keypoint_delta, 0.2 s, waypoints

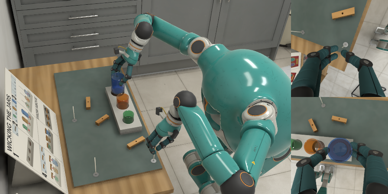R -76 925 1246, -43 88 -20, -42 0 91, 50, tips 0 -34 145, 12 33 147, -12 34 146. L 77 948 872, -33 94 3, 83 27 48, 6, tips 0 12 145, 12 -11 146, -12 -11 146. Camera 1040, 3 64 77, 100 -4 0

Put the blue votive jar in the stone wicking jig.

R500500500494500513506500486t500512498i500491498m500491498 L500500500504501502497498498t500500500i500500500m500500500
